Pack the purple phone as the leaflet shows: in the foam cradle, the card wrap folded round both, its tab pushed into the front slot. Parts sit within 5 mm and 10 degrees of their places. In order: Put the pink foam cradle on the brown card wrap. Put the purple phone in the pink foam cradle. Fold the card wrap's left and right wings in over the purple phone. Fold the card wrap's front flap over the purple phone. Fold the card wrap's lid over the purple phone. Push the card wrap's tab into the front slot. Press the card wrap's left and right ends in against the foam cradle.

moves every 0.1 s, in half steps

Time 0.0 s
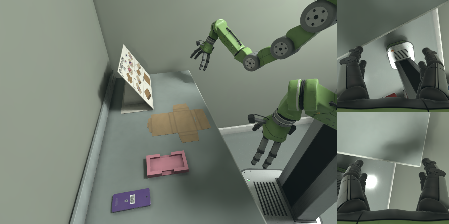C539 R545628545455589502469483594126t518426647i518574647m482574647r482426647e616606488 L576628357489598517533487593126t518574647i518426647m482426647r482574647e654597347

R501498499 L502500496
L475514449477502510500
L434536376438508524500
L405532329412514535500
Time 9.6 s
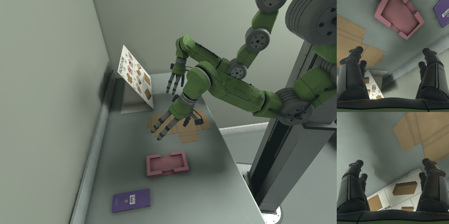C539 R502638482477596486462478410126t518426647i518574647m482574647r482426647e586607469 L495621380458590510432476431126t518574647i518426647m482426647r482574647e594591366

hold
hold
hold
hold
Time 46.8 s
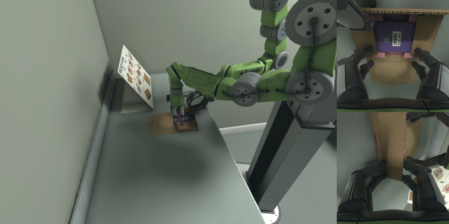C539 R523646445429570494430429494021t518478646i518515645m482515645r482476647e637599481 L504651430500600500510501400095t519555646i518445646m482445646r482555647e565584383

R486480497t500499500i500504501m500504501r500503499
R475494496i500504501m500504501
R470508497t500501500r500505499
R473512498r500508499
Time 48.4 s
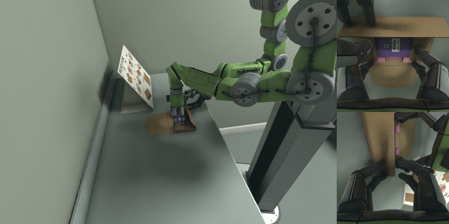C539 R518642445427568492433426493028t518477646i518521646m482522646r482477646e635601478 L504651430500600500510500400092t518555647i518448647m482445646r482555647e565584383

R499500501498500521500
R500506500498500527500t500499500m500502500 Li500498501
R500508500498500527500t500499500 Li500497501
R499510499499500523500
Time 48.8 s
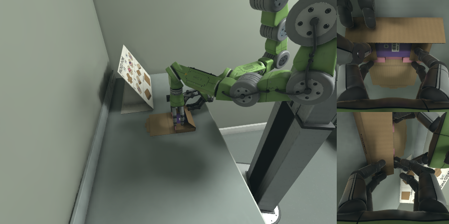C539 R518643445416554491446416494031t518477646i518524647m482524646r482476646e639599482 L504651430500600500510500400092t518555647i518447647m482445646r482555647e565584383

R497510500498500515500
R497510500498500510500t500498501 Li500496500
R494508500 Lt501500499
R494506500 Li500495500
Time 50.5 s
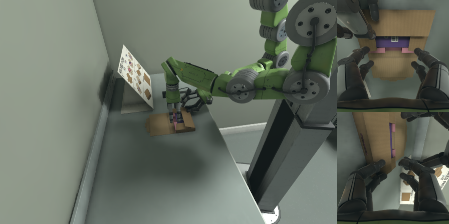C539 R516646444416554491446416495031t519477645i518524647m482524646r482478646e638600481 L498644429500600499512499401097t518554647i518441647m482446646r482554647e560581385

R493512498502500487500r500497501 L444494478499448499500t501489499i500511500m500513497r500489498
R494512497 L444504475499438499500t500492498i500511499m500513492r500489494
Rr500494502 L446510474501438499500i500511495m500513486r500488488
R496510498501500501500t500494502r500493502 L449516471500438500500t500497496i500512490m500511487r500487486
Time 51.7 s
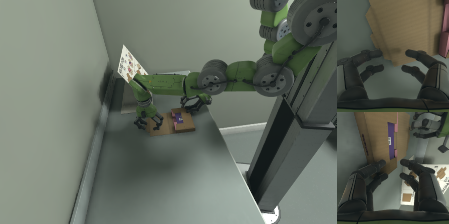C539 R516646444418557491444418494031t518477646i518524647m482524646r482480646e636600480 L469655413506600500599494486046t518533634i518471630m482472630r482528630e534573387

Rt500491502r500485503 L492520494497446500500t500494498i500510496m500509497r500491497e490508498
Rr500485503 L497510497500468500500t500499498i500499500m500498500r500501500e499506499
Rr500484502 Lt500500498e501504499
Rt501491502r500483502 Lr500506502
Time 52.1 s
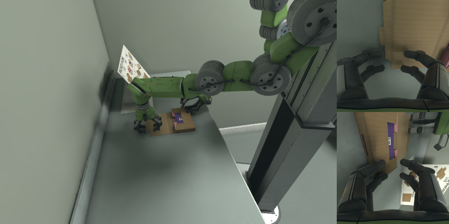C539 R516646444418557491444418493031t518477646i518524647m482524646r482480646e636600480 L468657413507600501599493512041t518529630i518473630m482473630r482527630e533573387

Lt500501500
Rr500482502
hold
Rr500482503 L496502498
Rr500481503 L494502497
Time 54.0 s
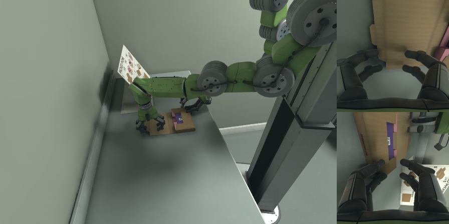C539 R515646444418557491444418493033t518475647i518524647m482524646r482477647e636600480 L472656412510599501599490513050t518530630i518465632m482470630r482530630e535573386

Rt500494501 L518448502i500510498e526494495
L531432504
Rr500478502 L549426506i500511497
Rt500495501 L566428507i500512497
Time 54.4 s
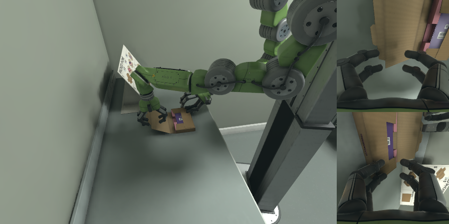C539 R515646444418557492444418493033t518475647i518524647m482524646r482477647e636600480 L477642413509600501599491513049t518530630i518466631m482470630r482530630e542571384

L580440510i500512497
L587452512i500510498
Rr500477502e501498499 L589470511e570506484
Rt500496501 L583484510i500502500e564522484
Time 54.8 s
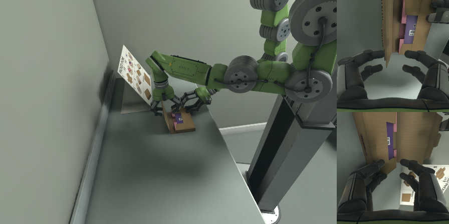C539 R515646444418556491444417493033t518475647i518524647m482524646r482477647e636600480 L494631415509600501599491513037t518530630i518477628m482470630r482530630e557569381

Re501502499 L538484514511498503500i500499501e540534485
Re501500499 L478472520526496514500i500497502e512530486
Re501496499 L425478525540500517500i500496502e483526488
L401500526549506518500i500494501
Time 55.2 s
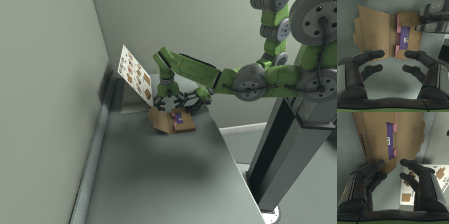C539 R515646444418556491444417493033t518475647i518524647m482524646r482477647e636600480 L493627420501598518599497513039t518530630i518475630m482470630r482530630e561575378

Rt500497501r500476502 L396528526551516511500i500495501
L400548524549524503500
L424556518542530502500
L452556507531530507500
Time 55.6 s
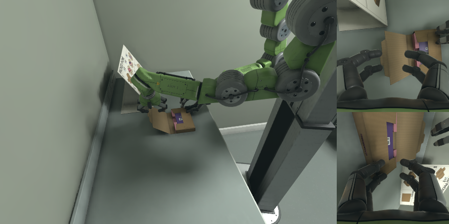C539 R515646444418556492444417493032t518475647i518524647m482524646r482477647e636600480 L474634426504587549600498496044t518530630i518471631m482470630r482530630e546579377

Rt500497501 L472556502525530512500
L477556502522530512500
Rr500475502 L484542501517520509500
Rt500498501 L492520500
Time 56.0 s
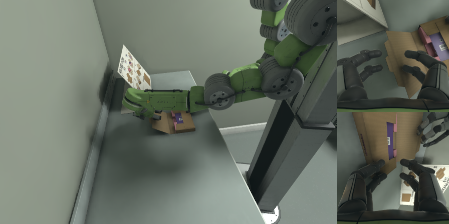C539 R515646444418556492444417493032t518476647i518524647m482524646r482477647e636600480 L469644427509579560597506477044t518530630i518470631m482470630r482530630e537580376

L499506499503502503500
hold
L500502500500500500500
hold
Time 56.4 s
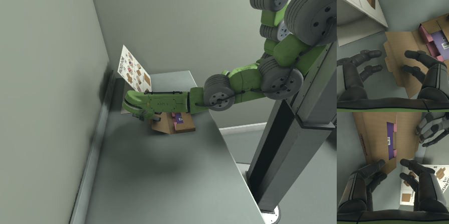C539 R515646444418556492444417493032t518476647i518524647m482524646r482477647e636600480 L469645427509579561597507477044t518530630i518470631m482470630r482530630e537581375

Rt500498500 L500502500
Rr500474502 L508506500491502502500
L521514502480504505500
L522516507474498510500
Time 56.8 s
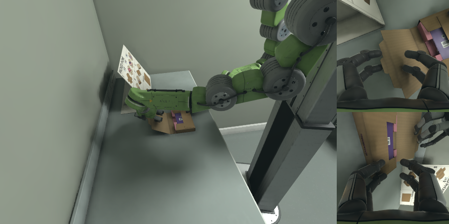C539 R515646444418557492444418493032t518476647i518524647m482524646r482477647e636600480 L471647427507584554596508475044t518530630i518470631m482470630r482530630e540582376

Rr500474501 L512512508472488517500
L504508507474482522500
L501506507475480523500
Rr500473502 L497514506468478521500
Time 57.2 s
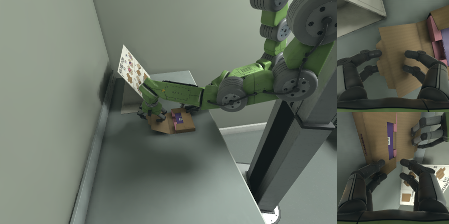C539 R515646444418556492444417493032t518476647i518524647m482524646r482477646e636600480 L472649428488592537597518485044t518530630i518470631m482470631r482530630e550585379

L493524507457478518500
L488532505450480508500m500501500
L488538505451482497500
Rr500472502 L490538504454486483500i500499501m500504498
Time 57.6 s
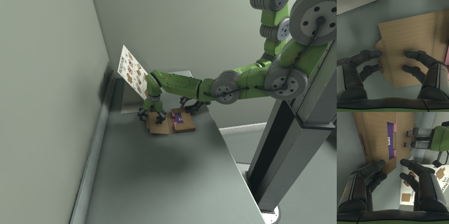C539 R515646444418556492444417493032t518476647i518524647m482524646r482477646e636600480 L470655427483598502598517492043t518530630i518471630m482466632r482530630e548584387

L493534501462492470500
L499522499473496471500m500506497
L504510499484498480500i500498501
L507506499496500490500m500504498
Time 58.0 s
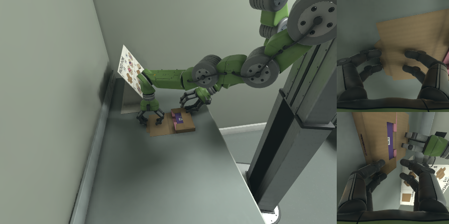C539 R515646444418557492444418493032t518476647i518524647m482524646r482477647e636600480 L470659427500599485600499493045t518530630i518470630m482469630r482530630e533573399

L510504499506500497500
Rr500472502 L509504498514500501500m500504499
Rt500499500 L504506499521500499500
L501506499526500493500i500501501
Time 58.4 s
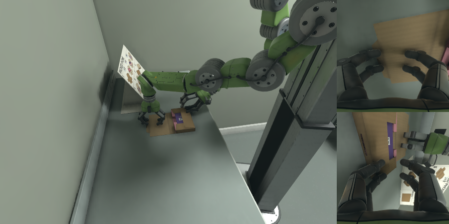C539 R515646444418556492444417493032t518476646i518524647m482524646r482477647e636600480 L471660428500600496600499493046t518530630i518469631m482473629r482530630e535575396

L499504499527500488500i500501500m500500501
Rr500471502 L489500497516496499500m500498502
L479492495496486520500
L474486478489478524500m500497502
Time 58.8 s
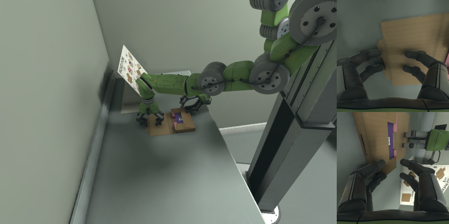C539 R515646444418557492444418493032t518476646i518524647m482524646r482477647e636600480 L468659427495600501600505499045t518530630i518470631m482472630r482530630e536577392

L474488451492474512500m500498501
L482498430497478497500
L499508425501486486500m500499500
L508510444501494486500e494504476
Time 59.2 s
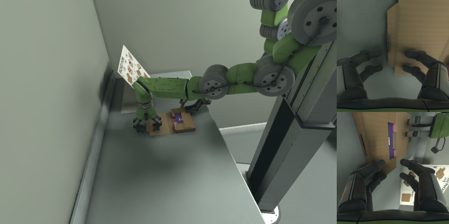C539 R515646444418556492444417493032t518476646i518524647m482524646r482476647e636600480 L466659413499600500599502513045t518530630i518470631m482471631r482530630e537577387

L505506473e499506487
L500502494500500497500e500502497
L500500500
Rt500499501
hold
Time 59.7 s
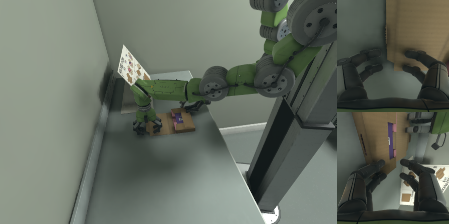C539 R515646444418556492444417493032t518476646i518524647m482524646r482476647e636600480 L467659412501600500599500513045t518530630i518470631m482470631r482530630e536578385

L503506500500500497500
L511512500502500493500
L521512502502500493500
L527506502
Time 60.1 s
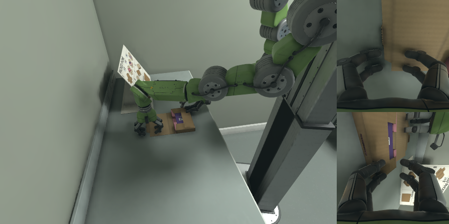C539 R515646444418556492444417493032t518476647i518524647m482524646r482476647e636600480 L469660412504600500599496513045t518530630i518470631m482470631r482530630e536578385

Rt500498500 L524502502
L514498501
L506492500499500493500i500504499
Rr500472501 L503482500501500486500i500507499
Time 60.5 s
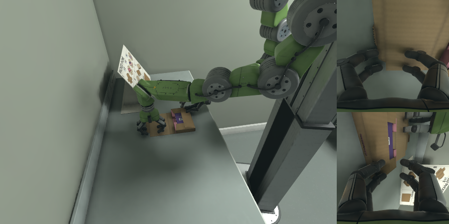C539 R515646444418556492444417493032t518476646i518524647m482524646r482476647e636600480 L472659412505600500599495513050t518530630i518464632m482470631r482530630e538578385

L503468500502500487500i500508498
L507462502i500509498
L517448504i500510497
L528432504i500510497
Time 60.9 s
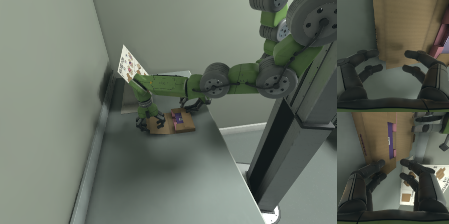C539 R515646444418557492444418493032t518476646i518524647m482524646r482476647e636600480 L473651412510600501599490514049t518530630i518465632m482470631r482530630e538574385

L548424505499502496500i500511497
L568424508500502492500t500498500i500507498m500501500
Rr500473501 L583434510501502486500i500503500m500502500r500498500e548480491
L592448511501502480500t500495499i500505500m500506498r500494498
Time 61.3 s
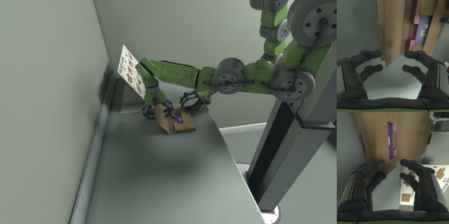C539 R515646444418556492444417493032t518476646i518524647m482524646r482476647e636600480 L485635414513599502598487513042t518529630i518470629m482471631r482530630e548570383

Rt499498501 L593466512501500475500i500504500
L590484512503500470500t500497499i500504500m500505498r500495499e526484495
L566500510502500473500t500498499i500503500m500503499e514498498
L530512503t500498500m500503500r500497500e503504500
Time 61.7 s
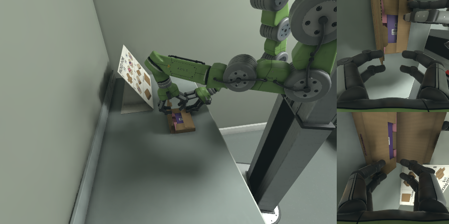C539 R515646444418556492444417493031t518477647i518524647m482524646r482477647e636600480 L503630416528596504595472513034t518524629i518475629m482477629r482523629e555567382

Rt500497501 L501524499498500507500t500498500i500503500
L487536498496500534500t500497500i500503500m500503500r500497500
Rt501497501 L487530498494500538500t500497500i500503500m500503500r500497500
L493514498t500497500i500503500m500503500r500497500
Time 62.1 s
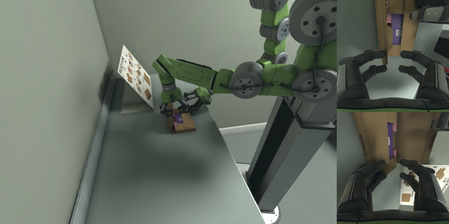C539 R515646444418556492444417493032t518476647i518524647m482524646r482477647e636600480 L502635416513599501598487513027t518521629i518479628m482481628r482520629e561574380

Lt500496500i500503500m500504500r500496499
Rr500472502 L497504500t500496499i500504499m500504499r500495498
Rt500497500 Lt500496499i500505499m500505499r500494498
Lt500496499i500506499m500505500r500494499
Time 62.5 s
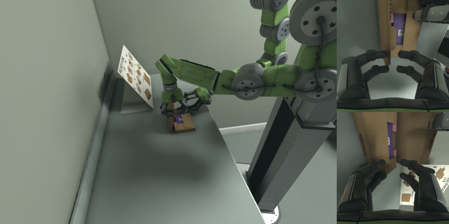C539 R515646444418556492444417493032t518476647i518524647m482524646r482476647e636600480 L502636416511599501599489513018t518517629i518483628m482486627r482515627e562575380

Lt500502502i500498503m500495504r500504503
Lm500492505
Lm500490505
Lm500492504
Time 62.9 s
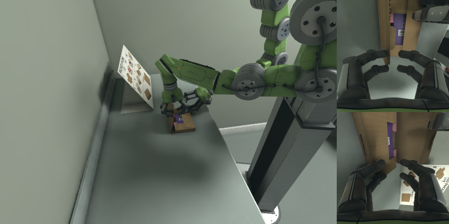C539 R515646444418556492444417493032t518476647i518524647m482524646r482476647e636600480 L502636416511599501599489513021t518518630i518481630m482484629r482518630e562574380

Rt500498500 Lt500501500m500492504
Rr500473501
L490512498500502506500t500499500m500498502r500499500
Rt500499501 L472526496499502517500t500496499i500505498m500503500r500496499
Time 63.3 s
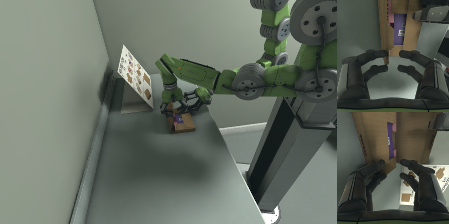C539 R515646444418556492444417493032t518476646i518524647m482524646r482476647e636600480 L501636416509600501599491513023t518519630i518480631m482483628r482519630e562575379

L466532496498500518500t500492497i500510495m500507498r500491496
L478526496500500511500t500489494i500516491m500509498r500485492
Lt500488493i500517490m500508500r500483490
Lt500491496i500512494m500509497r500488494
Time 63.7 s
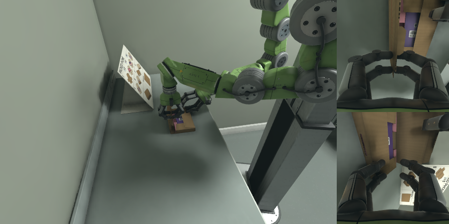C539 R515646444418556491444417493032t518476647i518524647m482524646r482477647e636600480 L496640415500600500599500513000t518508626i518493624m482493624r482508625e563578379

L500502500500500500500t500493498i500510496m500510496r500489495
Lm500511496
L506496500499500501500i500511495m500511495r500489494
L518482502500500506500m500511494r500488493
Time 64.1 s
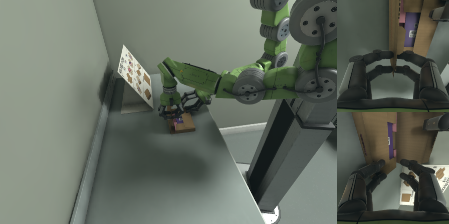C539 R515646444418556492444417493032t518476647i518524647m482524646r482477647e636600480 L497639415499600499599501513000t518507627i518493626m482493626r482507627e564578379

L534476504500500508500
L548482508498500513500t500493495i500511493r500488492
L555492509498500515500
L555500509498500515500
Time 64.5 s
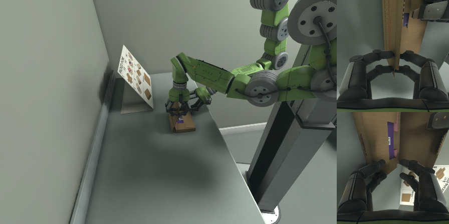C539 R515646444418556492444417493032t518476647i518524647m482524646r482477647e636600480 L505636416490599498599510513000t518508628i518493626m482493626r482508628e575579374

L535504506498500510500r500487491
L499506501498500504500r500487490
R497516503498502491500t500498500 L477504499t500496497i500507496m500507496r500492495
R491508502500502473500 L484502501502502496500t500499500i500501500m500501500r500499500
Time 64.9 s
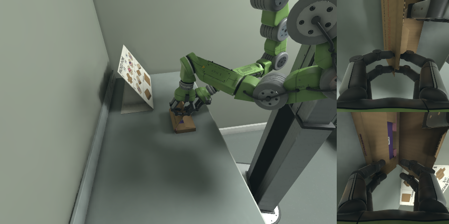C539 R515646444419558492443418493032t518476647i518524647m482524646r482476647e635600479 L508636417484599497598516513000t518508628i518493626m482493626r482508628e579580372

R491502514501504466500 L501502501502502493500t500501500i500499500m500499500r500501500
R497502538500510473500 L511504503t500502500i500498500m500498500r500501500
R505508553492518483500t500501500r500479501 L517506504500500494500t500502500i500498500m500498500r500502500
R511514547478528491500r500482502 L520508504500500494500t500503500i500497500m500497500r500502500
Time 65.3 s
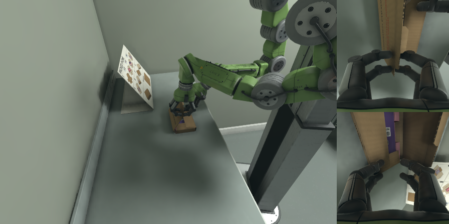C539 R514645450431572496428431498032t519476646i518524647m482524646r482465648e632602473 L509637417488599498598512513004t518510629i518491627m482491627r482510629e579579372

R513516534463534496500r500490501 L520508504500500492500t500509501i500491502m500491502r500508501
R512520530459536494500r500492501 L521510502500500492500t500514501i500485503m500485503r500514501e501506499
R508516523465528494500r500503500e506500483 L521512502500500492500t500517502i500481503m500481503r500518501e503514497
R502508511482516498500t500496502r500515499 L521514502502500493500t500513502i500485503m500485502r500515501e503512497
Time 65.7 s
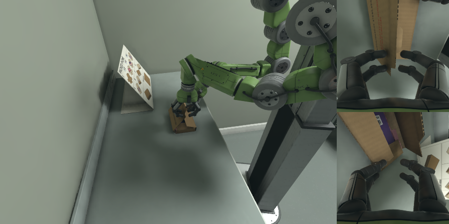C539 R516648455432573492429438532028t519480645i518524647m482524646r482459649e635602468 L514639418493600498599507513032t518524630i518477629m482477629r482523630e579581372

Rt499494502r500516498 L520514504502500493500t500508502e503506497
R500504503r500512498 L521518502500500492500i500495502e503504497
Rt499493502 L521518502500500492500e503504497
L520518504t500500498i500498501
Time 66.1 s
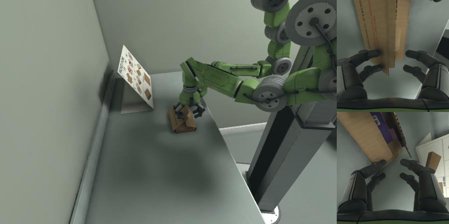C539 R516648456432573492430438535029t518479646i518524647m482524646r482475647e635602467 L518642418498600499599502513050t518533632i518467632m482469630r482532630e580582372

Rt500493502 L518520502500500494500
Rt500492502 L518520502500500494500
L514516501
Rt499491502
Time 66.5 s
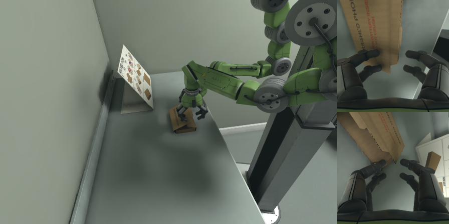C539 R516647456432573492430438535030t519478646i518524647m482524646r482476647e635602467 L522646419502600499599499513050t518532630i518466632m482469630r482532630e581582371

L503502500501500499500
hold
Rt500491503 L500502500i500501500
hold
